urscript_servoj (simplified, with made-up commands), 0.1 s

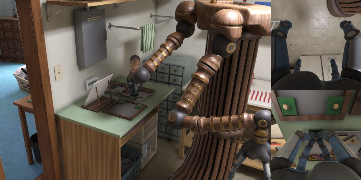R joints -28 56 114 123 -49 -90 -14, 367 -515 77, 1 -1 -100, 4 -100 1, 9, tips 0 -14 178, 14 0 178, 0 14 178, -14 0 179. L joints 10 38 103 130 -41 -113 -45, 80 622 136, 0 0 -100, 0 -100 0, 195, tips 0 110 179, 110 0 179, 0 -110 179, -110 0 179. Torso joints 565. Base. Camera 823 1430 959, -21 -89 -39, -97 23 1
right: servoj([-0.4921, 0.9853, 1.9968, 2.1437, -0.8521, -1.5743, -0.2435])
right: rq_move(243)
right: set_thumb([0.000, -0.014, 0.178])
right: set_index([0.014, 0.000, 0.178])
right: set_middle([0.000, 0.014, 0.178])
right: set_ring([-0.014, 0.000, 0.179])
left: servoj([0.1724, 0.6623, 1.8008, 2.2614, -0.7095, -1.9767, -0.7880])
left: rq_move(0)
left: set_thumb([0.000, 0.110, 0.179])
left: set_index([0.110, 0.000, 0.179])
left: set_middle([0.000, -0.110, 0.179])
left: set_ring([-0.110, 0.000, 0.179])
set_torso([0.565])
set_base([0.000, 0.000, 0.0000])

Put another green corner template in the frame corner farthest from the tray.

right: servoj([-0.6331, 1.0497, 2.0564, 2.1806, -0.8697, -1.5252, -0.1648])
right: rq_move(255)
right: set_thumb([0.000, -0.007, 0.174])
right: set_index([0.002, 0.000, 0.172])
right: set_middle([0.000, 0.004, 0.173])
right: set_ring([-0.002, 0.000, 0.172])
left: servoj([0.1732, 0.6619, 1.8015, 2.2591, -0.7092, -1.9764, -0.7879])
set_torso([0.566])
set_base([0.000, 0.000, 0.0003])
